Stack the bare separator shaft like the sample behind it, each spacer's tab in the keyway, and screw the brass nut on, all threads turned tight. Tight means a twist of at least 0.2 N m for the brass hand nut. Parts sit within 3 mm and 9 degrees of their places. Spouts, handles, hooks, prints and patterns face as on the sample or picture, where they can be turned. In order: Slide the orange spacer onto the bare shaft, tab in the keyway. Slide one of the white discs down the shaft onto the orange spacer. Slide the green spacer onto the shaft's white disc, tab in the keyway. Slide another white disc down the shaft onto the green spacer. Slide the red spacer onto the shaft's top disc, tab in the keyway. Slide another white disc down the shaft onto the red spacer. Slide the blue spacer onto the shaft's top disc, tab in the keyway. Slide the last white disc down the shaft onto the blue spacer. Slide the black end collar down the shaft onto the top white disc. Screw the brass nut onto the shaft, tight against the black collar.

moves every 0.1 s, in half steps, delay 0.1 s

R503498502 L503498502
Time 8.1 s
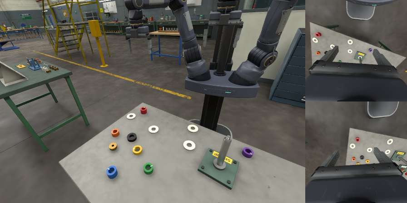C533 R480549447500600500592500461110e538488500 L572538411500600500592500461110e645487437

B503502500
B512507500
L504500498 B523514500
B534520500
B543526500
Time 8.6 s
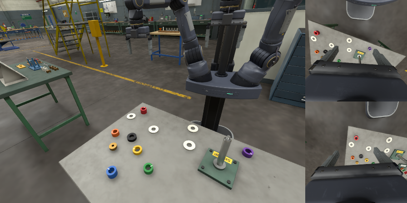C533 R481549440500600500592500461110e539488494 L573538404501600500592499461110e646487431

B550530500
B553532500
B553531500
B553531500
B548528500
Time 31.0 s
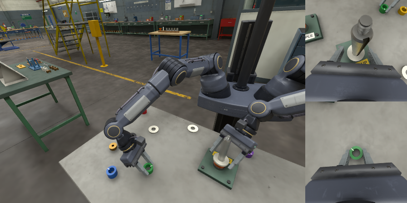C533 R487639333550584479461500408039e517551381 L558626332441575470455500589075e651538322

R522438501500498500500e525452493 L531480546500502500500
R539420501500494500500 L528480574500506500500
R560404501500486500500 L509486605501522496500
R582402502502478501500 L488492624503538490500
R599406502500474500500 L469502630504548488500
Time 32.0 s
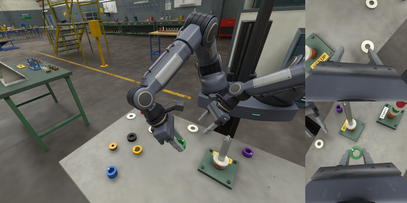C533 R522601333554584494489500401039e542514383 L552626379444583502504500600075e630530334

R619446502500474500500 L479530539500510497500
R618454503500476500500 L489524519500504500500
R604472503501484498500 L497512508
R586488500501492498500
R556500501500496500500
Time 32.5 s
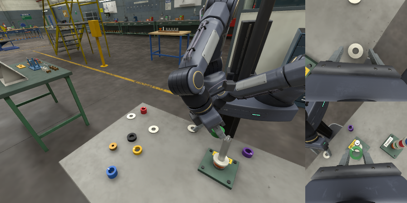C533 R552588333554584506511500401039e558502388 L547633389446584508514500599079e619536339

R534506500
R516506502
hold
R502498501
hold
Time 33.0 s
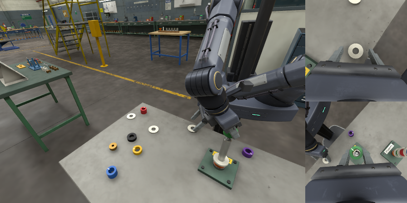C533 R560589333554584507512500401039e561501389 L547633389446584508514500599079e620536338

R502500501 L502502501
R502510501 L497512500
R502522501 L494524501
R502528501 L496528502
R502528501 L497524500500500500470
R502526501 L497516500
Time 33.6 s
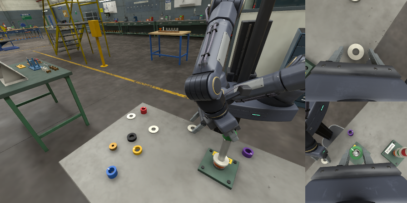C533 R560593333554584507512500401039e561502387 L546637389446584508514500599079e618540338

R502524501
R502536501e503518478 L503502502
R502554501
R502574501
R502584501
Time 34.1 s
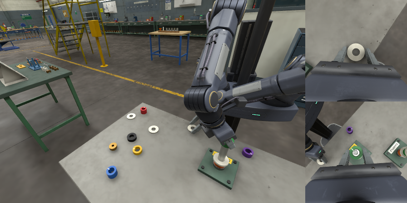C533 R560603333554584507512500401039e560506382 L545639389446584508514500599054e617542338

R502580501
R502568501 L502498501500500500494
R502546501
R502526501500502500520
R502512501
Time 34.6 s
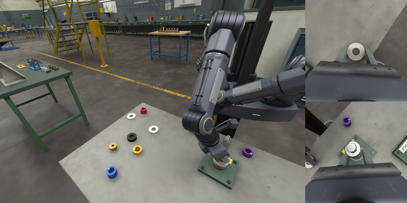C533 R560623333554584507512500401039e557516374 L545639389446584508514500599054e617542338

hold
hold
hold
hold
hold
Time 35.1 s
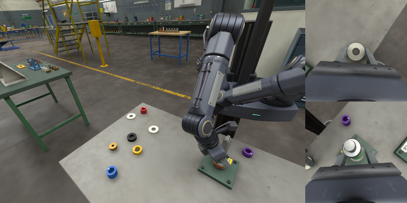C533 R560624332554584506511500401059e557517374 L545639389446584508514500599054e617542338

hold
hold
hold
R500500503
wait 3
R489496502 L502492501
R472494505 L500482500e507492497
R449492520 L502466497e514474500
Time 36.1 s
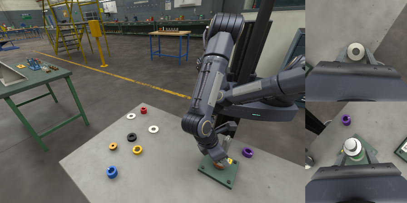C533 R559624333554584506512500401059e556517374 L545639389446584508514500599054e617541338

R431490539500498500500 L504452491500498500500
R413488563500494500500e459494520 L506434482500494500500
R408490581500492500500e457492523 L508424469500488500500
R409492593500488500500e454494526 L513420455500480500500
R413494598500482500504 L515420444500474500500
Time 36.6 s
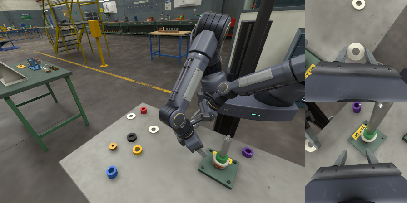C533 R540622345554584508515500401059e547516378 L546625385446584505509500600054e624529339

R416494600502480501500 L514424439500474500500
R420496602502480501500 L516428436500474500500
R422496602500480500500 L517434431500472500500
R423496605500480500500 L519436428498472499500
R422498609499480502500e463506525 L519440422498472499500
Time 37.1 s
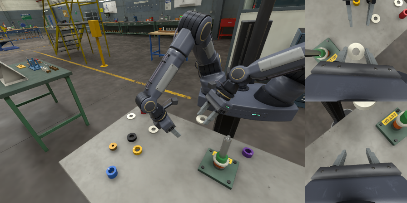C533 R518621372552584517531500405063e535515387 L550605368446584493485499599054e639515340

R423500607500480503500e464510523 L520442421499472502500
R426500607502480501500 L521448419499474502500
R426500607502478501500 L522454417500476500500
R427504610500478500500 L521466422500480500500
R429506607500480500500 L519478432500486500500
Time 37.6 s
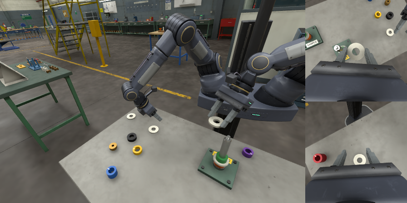C533 R497621401548584526549500413063e524517395 L554591347450584479462500592054e653509341

R432510606502484501500 L515490444498490499500
R438514601500488503500 L511500457
R450518584499492502500 L508506471e509514484
R461520568 L507506483
R478522541 L505502493
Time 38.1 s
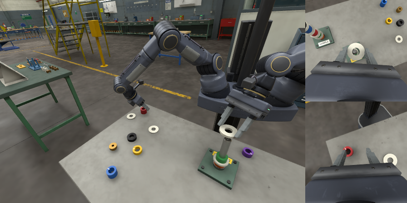C533 R480625428544584532560500420063e513523404 L557589333452584475455500589054e658510338

R492518521
R501510508502500501500
R503502502
hold
hold
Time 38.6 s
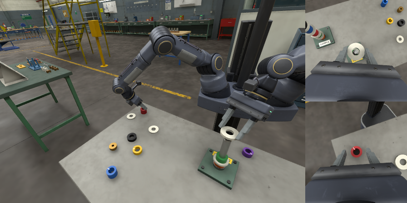C533 R477629433544584533560500420063e509527406 L558590332452584475455500589054e658511338

R503512502e497512490 L503512502
R507526505 L505526503
R508532503 L505532503
R508528503500500500471 L504528501
R505518503 L504528501
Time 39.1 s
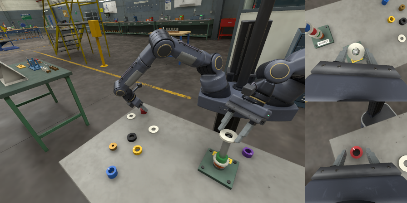C533 R477634434543584533560500420063e508530405 L558594332452584475455500589054e657511337

L504532501
R502500501 L502550501
L502570501
L502580501
L502576501
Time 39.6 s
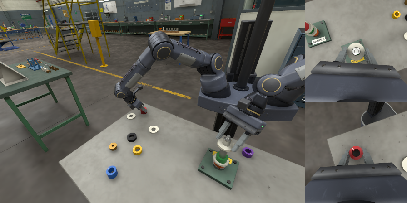C533 R478636434544584533560500420040e507532404 L558607332452584475455500589054e652516335

L502556501
R502498501499500502490 L503532502500500503521
L502514501
L503506500500500500500
hold
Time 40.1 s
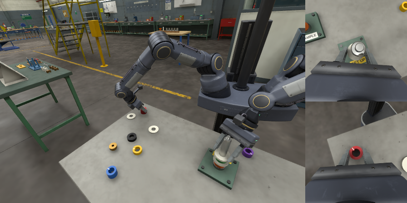C533 R478636434543584533560500420040e507531405 L558620332451584476455500589054e647522331

hold
hold
hold
hold
R504486498 L511496508
R508470496 L523494516
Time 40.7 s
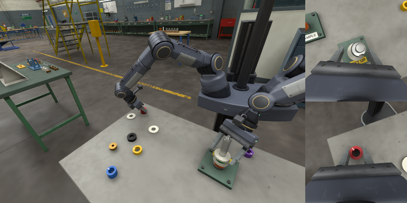C533 R478636434543584533560500420040e507531405 L558620332452584476455500589075e647523331

R520450482 L536490536
R533434464 L540490558500504500500e518486506
R548426443501504498500 L530492583500518500500e508490506
R562426426501506498500 L514494604500534500500e495492507
R571434418500508500500 L497498611500546500500
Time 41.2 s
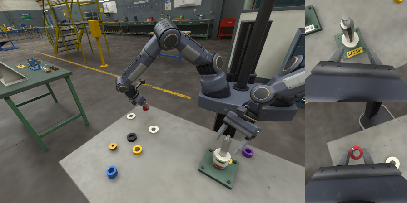C533 R484623427543584532559500419040e516520403 L565618344450584478460500592075e650519333

R576438414500510500500 L485502614500552500500
R577444413500512497500 L478502607500550500500
R575448411500512497500e557462492 L476502599500546500500
R575452411500512500500e557468492 L478502583502536501500
R579454409500510500500e553470494 L482502566502524501500
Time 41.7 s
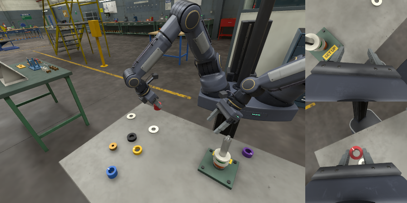C533 R503607403546584528552500414040e532505401 L561619372446584501502501600075e641519336

R581456408498510499500e550474496 L486502547500512500500
R579460409498512499500 L493502527500504500500
R581460408500512500500 L498502513
R579462406500510500500
R581464408498510499500
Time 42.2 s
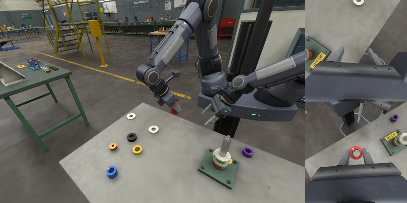C533 R523596378549584524543501410040e546498400 L558620383446584507514500599075e634520338

R583466404498512499500
R579470409500512500500
R580472405500512500500e540508467 L502498501
R578476408498508499500e538514463
R574482413498506499500e534518463
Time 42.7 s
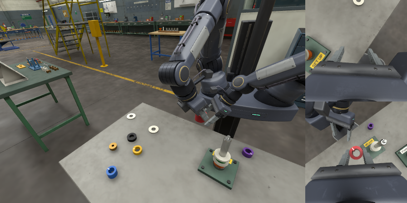C533 R544588352551584519534501406040e556498394 L558620383446584507514500599075e634520338

R564492428
R553498440
R535504461500502500500
R521506478
R509504491
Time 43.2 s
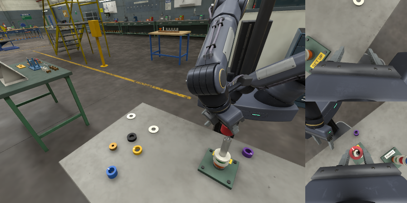C533 R559586334552584517531501405040e563503386 L558619383446584507514500599075e634520338

hold
hold
hold
hold
R500512503
R502524504
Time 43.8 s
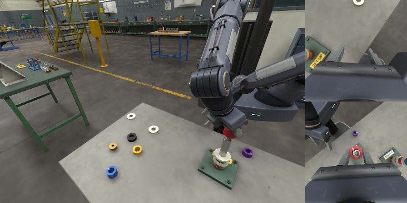C533 R560587333552584517530500405040e563503385 L558620383446584507514500599075e634520338

R500530503500502500500
R500528503
R502526501
R502528501
R502546501
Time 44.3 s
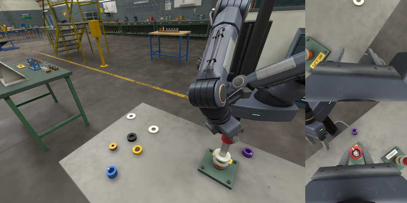C533 R560595333552584517530501405040e563505383 L558620383446584507514500599075e634520338

R500564503
R500574503e499534467
R502568501
R502552501
R502532501500500500519
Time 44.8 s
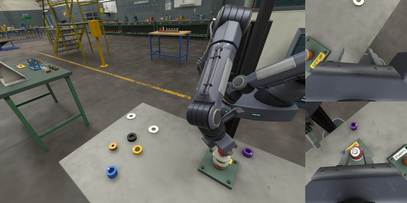C533 R560612333552584517530501405040e562513376 L558620383446584507514500599075e634520338

R502514501
hold
hold
hold
hold
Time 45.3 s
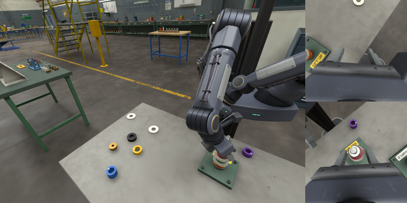C533 R560615333552584517530501405059e561515374 L558620383446584508514500599075e634520338

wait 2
R487496498
R470494498
R441492500500498500500
R417488502497492500500
R397486513500474500500
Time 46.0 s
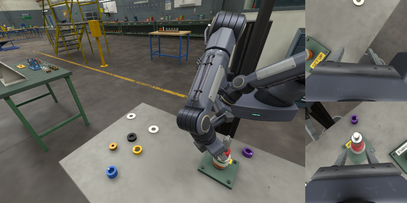C533 R551614332552584517531500405059e558516374 L558619383446584507514500599075e634520338

R389486521500456500500e453546484
R398490526500442500500
R409492528500432500500
R417492527500428500500
R418492525500426500500
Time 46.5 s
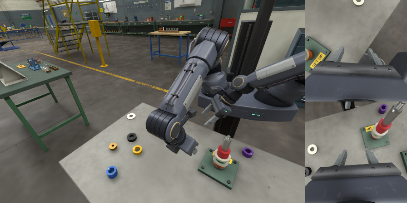C533 R524611338538584539571500430059e546526371 L558620383446584507514500599075e634520338

R418492525499426502500
R418492525499426502500 L502500501500500500504
R418492525500428500500 L496498502
R417492524502426501500 L486498502
R415492523499426502500e507486505 L469500505
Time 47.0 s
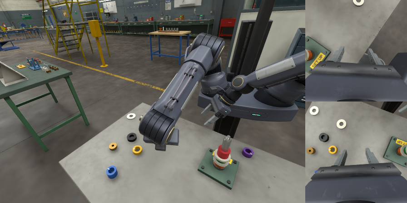C533 R502610345506584554599499489059e543531370 L557619383446584507514500599076e634520338

R416492521499426502500 L455502507
R417492520499426502500 L440502509499500504500
R418492518500426500500 L426502511500500507500
R421492517500426500500 L416504511501500508500
R421494517499428502500 L411504511501500508500
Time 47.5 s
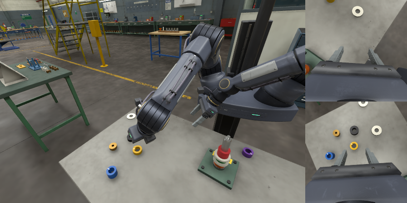C533 R479608350471584546584499555059e544524374 L541620385444582508514500599079e625524342

R422492516499428502500 L411506511501500508500
R422492516500428500500 L409506511501500508500
R422492516500428500500 L409508511501500508500e449548520
R425492515499428502500 L410510512500500510500e450552521
R422492516499432502500 L413512512500500510500
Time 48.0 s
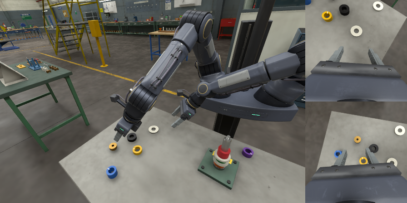C533 R457607354449584518532500595059e537514386 L517623388438578509514500599079e611534348

R416492518500438500500 L414516510501500508500
R419492521500454500500 L425520508501500506500
R429492521499470502500 L438522507499500504500
R450492516499484502500 L455522505
R470496511 L469522505
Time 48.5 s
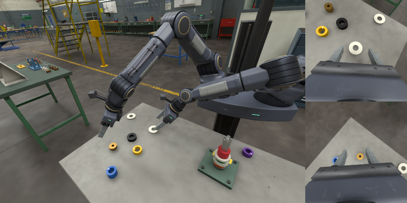C533 R436605360446584494489500599059e522513402 L496629391435575509514500599079e599548355

R488498506 L483518503500500503500
L493512503
hold
L502500501
hold
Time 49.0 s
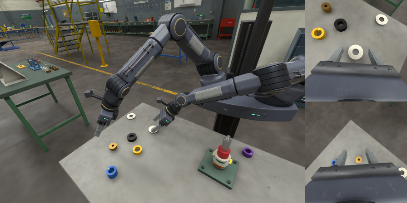C533 R433605361446584494488500599059e520515404 L492633391434574509514500599079e596554358

hold
hold
hold
R504496501
R506496499
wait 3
L499510502
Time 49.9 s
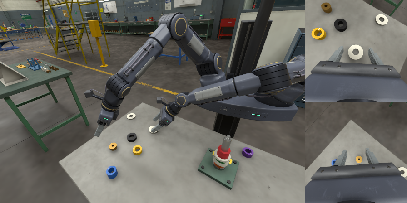C533 R434605360446584494488500599059e520514404 L492633391434574509514500599079e596554358

L496522502
R502498501 L495528504
L498524503500500500471
L499514502
L502506501
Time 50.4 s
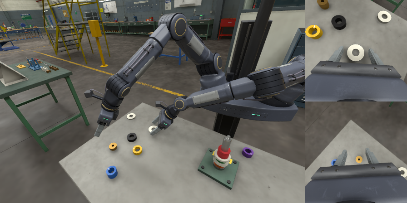C533 R434605360446584494488500599059e520515404 L491638392434575510514500599079e595558359

hold
hold
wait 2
L503498500500500500494
hold
hold
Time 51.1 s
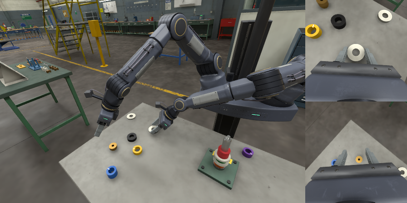C533 R434605360446584494488500599059e520515404 L491639392434575510514500599054e594559360

L503498502
L503496502
L504484501
L507468497
L519444487
L535426476
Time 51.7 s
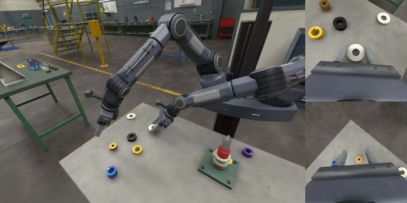C533 R434605360446584494488500599059e520515404 L492635391434575510514500599053e595557359

L552414458500502500500
L569412444
L581416435500504500500
L585422433
L584432430500504500500
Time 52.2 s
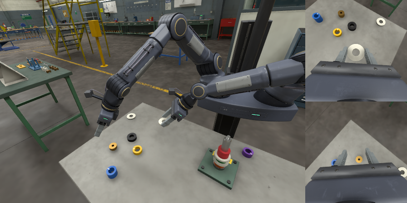C533 R434605360446584494488500599059e520515404 L508612377434574511516500599053e611540344

L587436427500504500500
L589440426501506498500
L592444426
L595448423500504500500
L592452423500504500500
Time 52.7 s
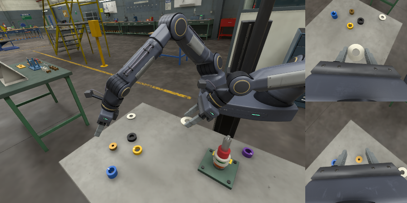C533 R434605360446584494488500599059e520515404 L530596357434574513519500598053e639532329

L594458420500504500500
L591468425500504500500
L578480435
L566492446500502500500
L544504465
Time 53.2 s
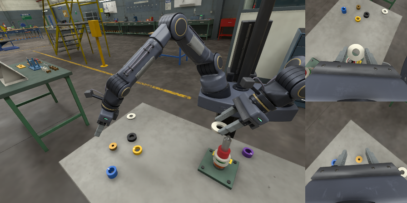C533 R434605360446584494488500599059e520515404 L553588337435574514522500598053e667534322

L527508480
L513504492
hold
hold
L500512500
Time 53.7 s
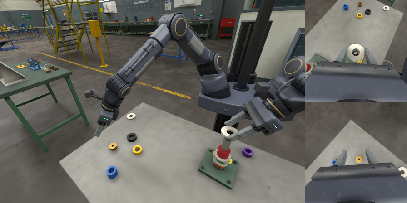C533 R434605360446584494488500599059e520515404 L558589333435574515522500597053e674536321

L500526500
L500530500
L503530500
L504530501
L503530502
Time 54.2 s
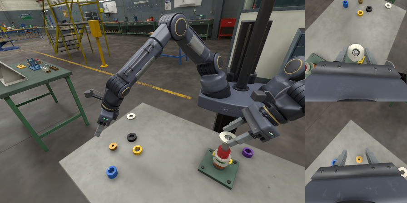C533 R434605360446584494488500599059e520515404 L557596333435574515522500597053e673539320

L502546501
L502558501
L502550501
L502532501500500500521
L502514501
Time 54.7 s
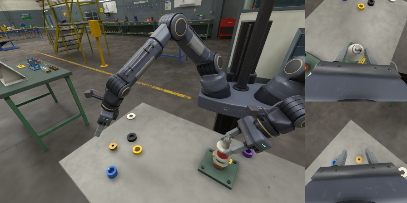C533 R434605360446584494488500599059e520515404 L557609333435574515522500597053e672544319

hold
L502500501
hold
hold
hold
